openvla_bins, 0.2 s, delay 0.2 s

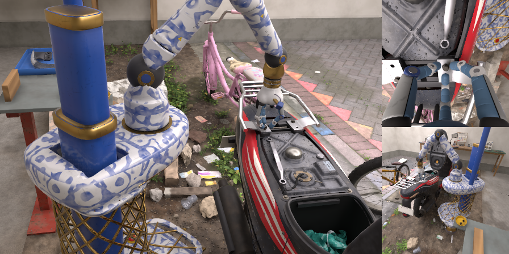R 270 -12 1361, -3 87 49, -94 -20 29, 21, tips 0 -19 147, 16 9 147, -16 9 147. Base. Camera 705, 3 -87 -49

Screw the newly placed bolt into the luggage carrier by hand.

128 130 129 129 116 123 33 128 131 128 126 127 128 130 127 128 128 128 128
